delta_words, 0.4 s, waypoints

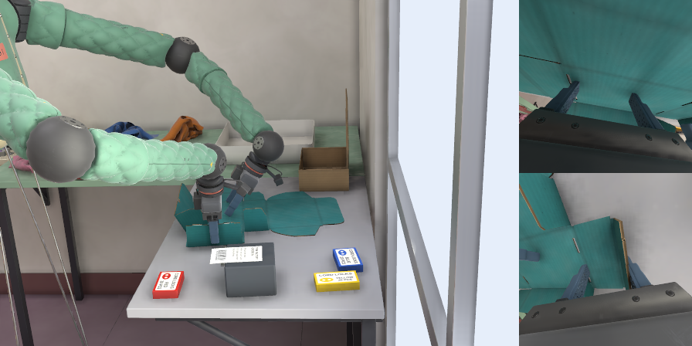R -152 701 1621, -1 97 23, 3 23 -97, 61. L -123 718 1836, -57 82 0, 0 0 -100, 90. Base. Camera 736, -2 32 95, 100 5 0

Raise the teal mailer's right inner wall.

R left 2 up 37 away 26 tipaway 1 open 5 L left 7 down 12 tipaway 0 open 1 B500500500
